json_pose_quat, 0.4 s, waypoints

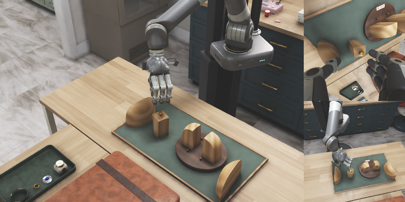R 355 -542 194, 36 -11 -93, 93 6 35, 79, tips 0 -52 176, 30 50 178, 0 50 178, -30 50 178. Base. Camera 1592 -913 1198, -75 21 -62, 29 96 -3
{"arm": {"position": [0.355, -0.542, 0.194], "rotation": [0.172, 0.680, 0.707, 0.085], "gripper": 0.079, "thumb": [0.000, -0.052, 0.176], "index": [0.030, 0.050, 0.178], "middle": [0.000, 0.050, 0.178], "ring": [-0.030, 0.050, 0.178]}, "base": [0.000, 0.000, 0.000]}

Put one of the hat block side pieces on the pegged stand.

{"arm": {"position": [0.275, -0.589, 0.157], "rotation": [0.210, 0.533, 0.819, 0.002], "gripper": 0.080, "index": [0.030, 0.051, 0.178], "ring": [-0.030, 0.051, 0.178]}}
